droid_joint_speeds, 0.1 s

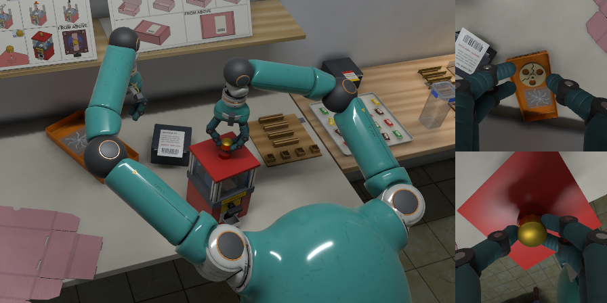R joints 140 29 -65 81 109 -106 -158, 432 87 274, 0 0 -100, -42 -91 0, 20, tips 0 -20 145, 12 18 146, -12 18 146. L joints 139 74 -84 69 107 -109 -50, 578 324 292, 0 0 -100, -21 98 0, 31, tips 0 25 145, 12 -24 147, -12 -24 146. Torso joints 348. Base. Camera -531 587 1318, 63 -33 -70, -36 -93 12

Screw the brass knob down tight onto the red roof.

[-0.01, -0.02, 0.01, -0.01, -0.01, -0.01, -0.10, 0.96, 0.000, 0.000, 0.000, 0.000, 0.000, 0.000, 0.000, 0.000, 0.000, 0.00, 0.00, 0.00, 0.00, 0.00, 0.00, 0.00, 0.75, 0.000, 0.000, 0.000, 0.000, 0.000, 0.000, 0.000, 0.000, 0.000, 0.000, 0.000, 0.000, 0.00]
